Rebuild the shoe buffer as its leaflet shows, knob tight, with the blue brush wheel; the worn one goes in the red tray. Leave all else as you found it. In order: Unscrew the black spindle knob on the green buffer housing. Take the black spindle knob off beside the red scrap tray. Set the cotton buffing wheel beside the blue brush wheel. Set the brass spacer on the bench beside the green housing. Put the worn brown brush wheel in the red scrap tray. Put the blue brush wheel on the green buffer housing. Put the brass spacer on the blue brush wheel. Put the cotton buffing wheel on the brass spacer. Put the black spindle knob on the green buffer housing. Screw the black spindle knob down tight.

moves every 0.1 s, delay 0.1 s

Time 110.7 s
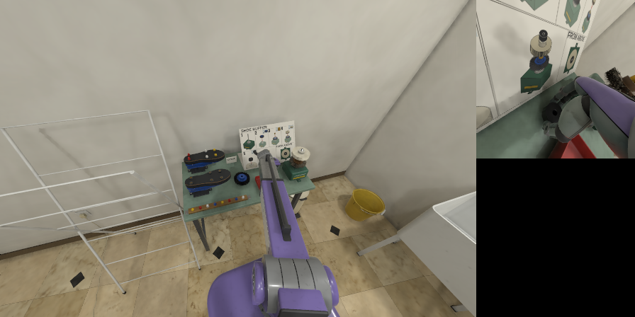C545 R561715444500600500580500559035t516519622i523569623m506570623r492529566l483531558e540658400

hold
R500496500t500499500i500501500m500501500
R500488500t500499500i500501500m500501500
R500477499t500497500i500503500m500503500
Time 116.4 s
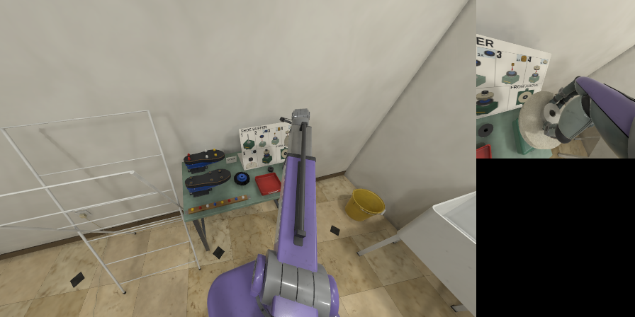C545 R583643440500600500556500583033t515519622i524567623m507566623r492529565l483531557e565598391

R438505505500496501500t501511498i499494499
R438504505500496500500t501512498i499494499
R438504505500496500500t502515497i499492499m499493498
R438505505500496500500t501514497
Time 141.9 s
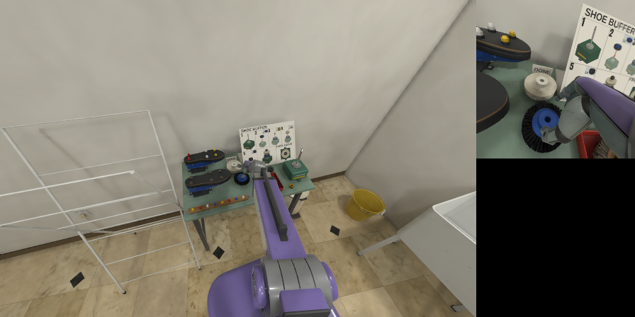C545 R509699421466594503509500600035t515511622i515585623m507537587r492531578l482532570e529647367

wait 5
R501500500
hold
hold
hold
R500510498t500502499i500497500
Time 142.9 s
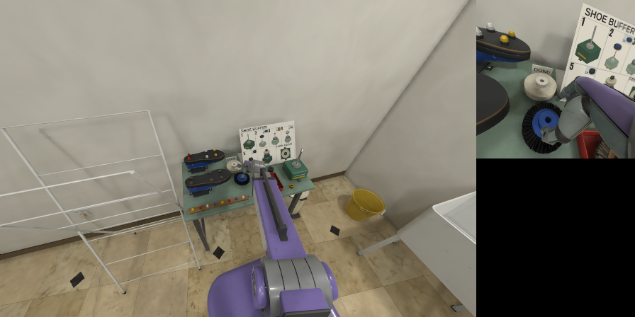C545 R509699421466594503510500600035t515511622i515585623m507537587r492531578l482532570e528647368

R500519497t500506499i500493500
R500522497t500509500i500490500
R501517498t500509500i500490500
R501510499t500507500i500489500
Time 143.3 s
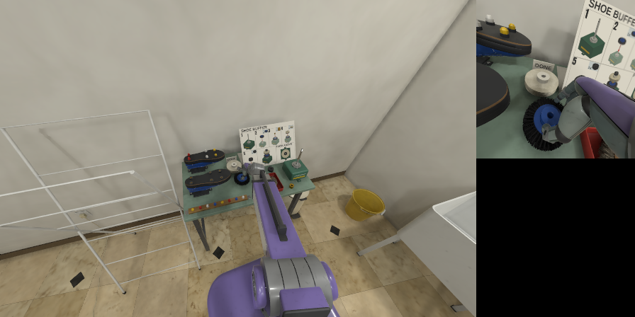C545 R509705421466594503510500600027t515516622i515578623m507537587r492531578l482532570e528652367

Rt500501500i500496500
Rt500493500
Rt500509497i502484497m500499498r500499498l501500499
Rt502525492i505468491m500498496r500499496l501499496
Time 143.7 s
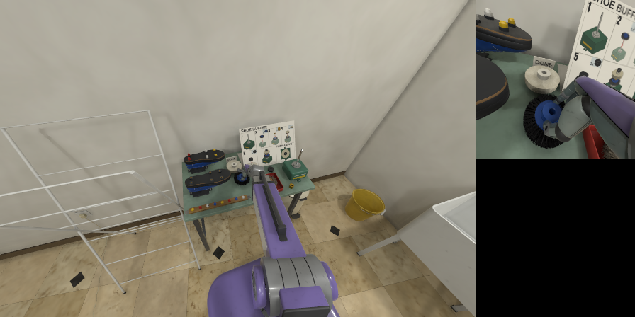C545 R509708421466594503510500600020t516519622i515572623m507537587r492531578l482532570e528654367

R500499500t504540484i508457482m500498496l502499496
R500494500t503533489i503467488m500498496r500499496l502499496
R500488500t503524493i499476492m500498496r500499496l502500496
R501482499t504518496i501482496m500498496r500499496l501499496
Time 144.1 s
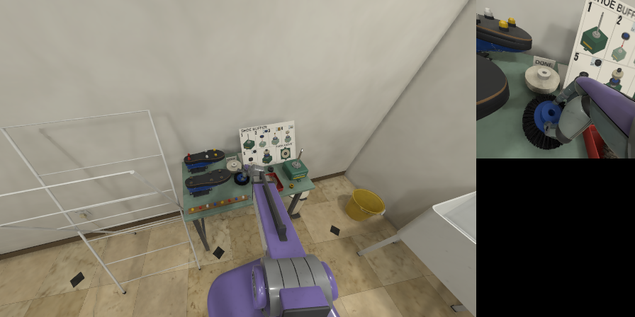C545 R509708421466594503510500600016t514520621i518566623m507535583r492530575l483531567e528653367

R501479499i502483496m500499496r500499496l501499496
R501479500t503519495i503481495m500499496r500499496l500499496
R500483500t501521494i503479494m500499496r500499496
R500489500t501523493i504477494m500499496r500499496l500500498
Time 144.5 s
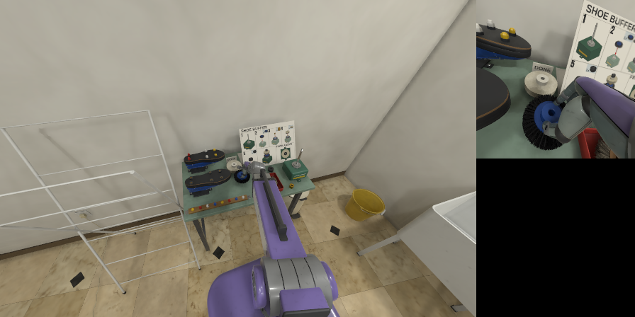C545 R509700421466594503510500600016t517519622i515567623m507533578r492529570l484530561e528648367

Rt502530490i505470490m500499496r500499496l500501498
Rt503536486i507464486m500500496r500500496
Rt504539484i506460483
Rm500500497
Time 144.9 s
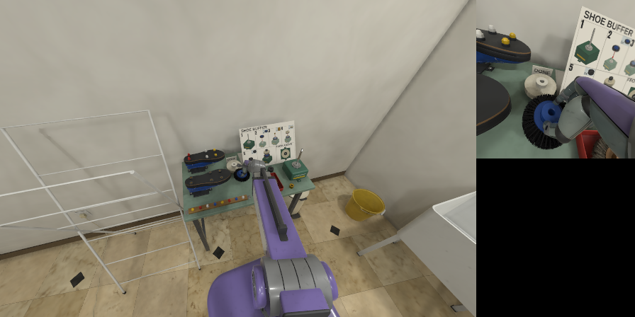C545 R509698421466594503510500600015t516520622i517567623m507532573r492528566l483531557e528646367

R501493499t504537485i507461484m500501498r500501498
R501483499t504535487i507464486
R504469500t503532488i505466488r500501497
R507457501t503529490i505470490l501500500
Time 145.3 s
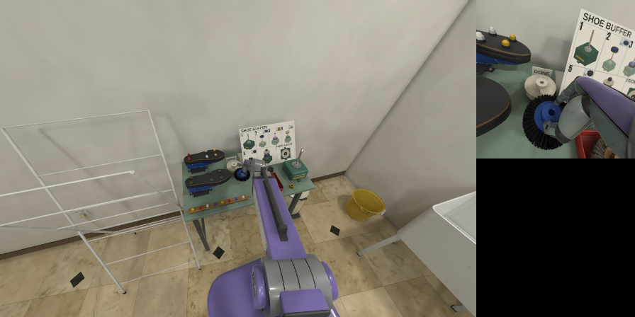C545 R509695420466594503510500600015t516520622i515567623m507533570r492529565l483531557e528644366

R513449502t502526491i504472491
R520446503t502524492i502474492
R528448505t502522494i504476494
R536451507i504477494l500500501
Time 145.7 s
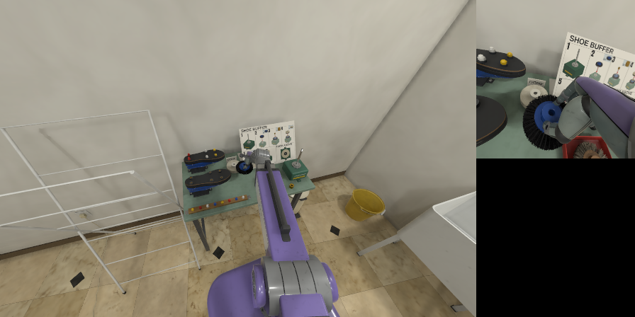C545 R513677421466594503510500600015t516519622i515567623m507533570r492529564l483531556e532629367

R542457508t502524493i504475493
R548464509t501522494i503479494
R552471510t501520495i503480495
R556476510t502524493i504478494
